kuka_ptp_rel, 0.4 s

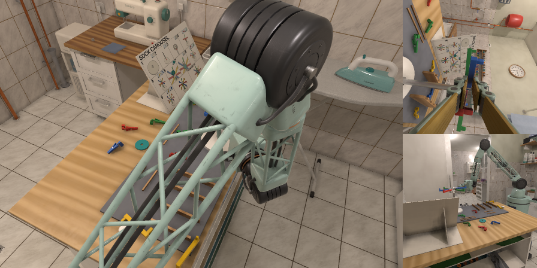R joints 34 42 126 113 85 101, 818 -153 1091, 84 55 -1, 1 0 100, 13. Torso joints 60. Base. Camera 70 -247 1726, 68 15 -72, 24 -97 3

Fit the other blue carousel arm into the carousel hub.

PTP_REL {A1 0.00, A2 0.85, A3 0.02, A4 0.07, A5 0.33, A6 -0.81}
GRIP(0.0)
